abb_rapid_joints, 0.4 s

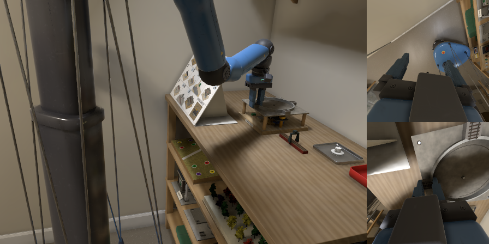R joints 17 21 82 0 -103 -57, 541 -356 952, -1 0 -100, 65 -76 0, 25. L joints 38 -3 116 0 -114 -38, 338 416 974, 0 0 -100, 0 -100 0, 94. Torso joints 802. Base. Camera -678 -551 1367, 85 36 -39, 40 -92 4
T_ROB_R: MoveAbsJ [16.9,21.1,81.6,0.0,-103.0,-57.2], vmax, fine, tool0;
T_ROB_R: g_MoveTo 24.7;
T_ROB_L: MoveAbsJ [37.9,-2.5,116.5,-0.1,-113.9,-37.9], vmax, fine, tool0;
T_ROB_L: g_MoveTo 94.0;
Set_torso [802.4];
Set_base [0.0,0.0,0.0];

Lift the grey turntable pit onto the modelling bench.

T_ROB_R: MoveAbsJ [18.4,18.4,89.7,-0.2,-108.0,-58.7], vmax, fine, tool0;
T_ROB_R: g_MoveTo 0.0;
T_ROB_L: MoveAbsJ [38.0,-2.6,116.7,0.0,-113.9,-38.0], vmax, fine, tool0;
Set_base [-0.1,0.0,0.0];
